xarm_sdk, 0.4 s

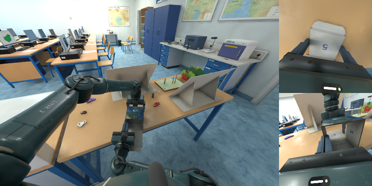R 435 138 61, 99 11 1, 11 -99 3, 2. L 583 109 12, 0 0 -100, 10 -99 0, 99. Base. Camera 114 13 522, 79 12 -60, 15 -99 0
right.set_servo_cartesian([434.5, 138.0, 60.8, 73.7, -88.0, 112.9])
right.set_gripper_position(15)
left.set_servo_cartesian([583.4, 109.3, 12.0, 180.0, 0.2, 5.8])
left.set_gripper_position(765)
base.move(0.0, 0.0, 0.0)

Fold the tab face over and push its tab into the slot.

right.set_servo_cartesian([432.5, 145.4, 54.9, 91.2, -88.6, 95.8])
right.set_gripper_position(3)
left.set_servo_cartesian([583.3, 109.5, 7.0, 179.9, 0.3, 5.8])
left.set_gripper_position(721)
